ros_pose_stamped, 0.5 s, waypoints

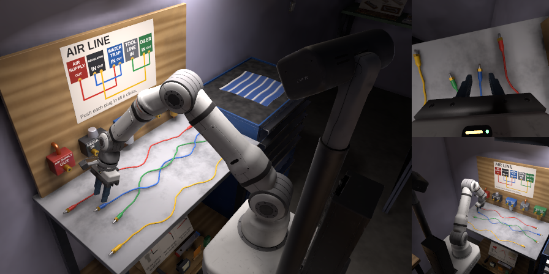R 609 213 64, 5 34 -94, 99 -14 0, 38. Base. Camera -149 662 975, 45 -65 -61, -80 -60 5
pose: {position: {x: 0.6089, y: 0.2134, z: 0.0638}, orientation: {x: -0.742, y: -0.647, z: -0.133, w: 0.115}}
gripper: {position: 0.0384}
base: {forward: 0.0000, left: 0.0000, turn_left: 0.000}

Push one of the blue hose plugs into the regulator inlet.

pose: {position: {x: 0.6073, y: 0.2140, z: 0.0430}, orientation: {x: -0.745, y: -0.644, z: -0.133, w: 0.114}}
